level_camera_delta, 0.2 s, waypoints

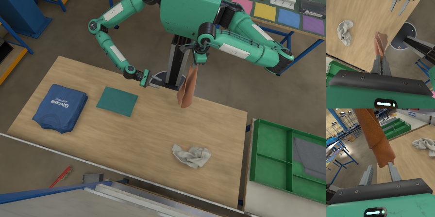R 45 995 584, 93 31 -18, -26 24 -94, 43. L 219 721 543, 0 100 -1, -8 1 100, 3. Base. Camera 2123, 7 93 37, 100 -8 0

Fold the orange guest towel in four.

R509488500487494491500 L501500499500509500502 B500500500
